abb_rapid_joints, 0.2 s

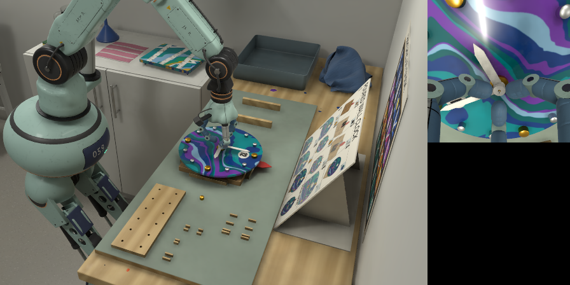R joints -3 25 104 -1 42 -123, 471 28 81, 1 0 -100, -60 80 0, 18, tips 0 -17 132, 15 9 132, -14 9 132. Torso joints 265. Base. Camera 820 -978 836, -28 77 -58, 93 36 2
MoveAbsJ [-3.2,24.8,104.2,-0.7,42.2,-123.1], vmax, fine, tool0;
g_MoveTo 17.7;
Set_thumb [0.0,-16.7,132.2];
Set_index [14.6,8.8,132.5];
Set_middle [-14.4,8.5,132.3];
Set_torso [264.9];
Set_base [0.0,0.0,0.0];

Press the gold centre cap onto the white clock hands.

MoveAbsJ [-0.2,24.4,103.6,0.0,43.2,-124.6], vmax, fine, tool0;
g_MoveTo 17.1;
Set_thumb [0.0,-16.5,132.2];
Set_index [14.4,8.5,132.5];
Set_middle [-14.7,8.5,132.8];
